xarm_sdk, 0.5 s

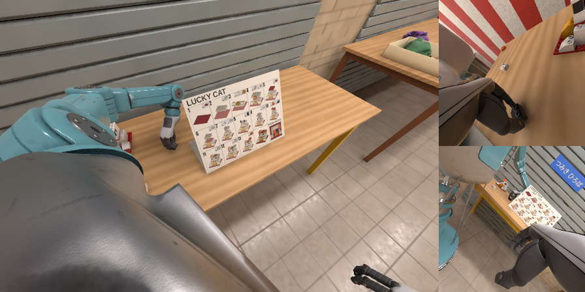R 343 -230 80, 3 17 -98, 17 97 17, 60, tips 15 10 125, 21 84 126, 4 85 125. L 292 524 23, 0 0 -100, 83 56 0, 16, tips 15 -24 125, 15 -67 126, 7 -44 74. Base. Head 45 52. Camera 125 53 586, 43 44 -79, 71 -71 0
right.set_servo_cartesian([343.1, -229.8, 79.7, 170.0, 0.1, 170.0])
right.set_gripper_position(528)
right.move_thumb(15.1, 9.5, 124.6)
right.move_index(21.2, 83.7, 125.6)
right.move_middle(4.1, 84.7, 125.4)
left.set_servo_cartesian([291.6, 524.3, 22.8, -180.0, 0.2, 124.3])
left.set_gripper_position(146)
left.move_thumb(15.0, -24.1, 124.8)
left.move_index(15.2, -67.5, 126.0)
left.move_middle(6.6, -43.8, 74.2)
base.move(0.0, 0.0, 0.0)
head.move(45.0, 52.1)

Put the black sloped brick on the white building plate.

right.set_servo_cartesian([343.2, -229.7, 79.7, 170.0, 0.1, 170.0])
right.move_thumb(14.7, 9.4, 124.6)
right.move_index(21.1, 83.8, 125.7)
right.move_middle(4.1, 84.8, 125.4)
left.set_servo_cartesian([302.1, 528.9, 37.4, -183.2, -3.0, 128.5])
left.set_gripper_position(8)
left.move_thumb(16.0, -34.2, 122.1)
left.move_index(16.2, -58.9, 123.1)
left.move_middle(6.7, -43.9, 69.3)
